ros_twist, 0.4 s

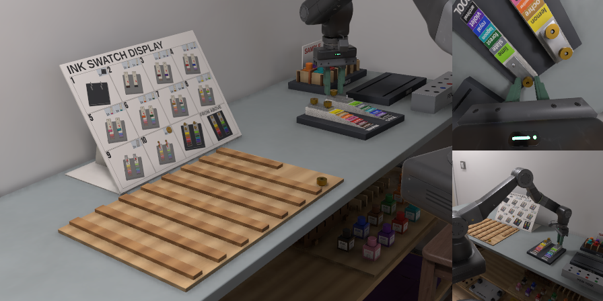R 711 -134 66, 0 0 -100, 32 95 0, 27. Base. Camera -626 911 566, 82 -43 -37, -48 -88 -4

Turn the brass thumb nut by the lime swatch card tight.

twist: {linear: {x: 0.000, y: 0.000, z: 0.000}, angular: {x: 0.00, y: 0.00, z: -0.13}}
gripper: {position: 0.000}
cmd_vel: {linear: {x: 0.000, y: 0.000}, angular: {z: 0.000}}
